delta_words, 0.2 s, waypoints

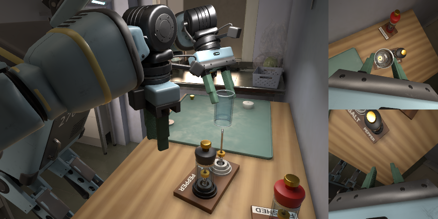R -27 232 380, 0 100 0, 48 0 -88, 39. L 141 208 529, 23 86 -45, -89 0 -46, 46. Base. Camera 1272, -2 41 91, 100 5 0

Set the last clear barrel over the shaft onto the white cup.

L down 10 close 6 B500500500
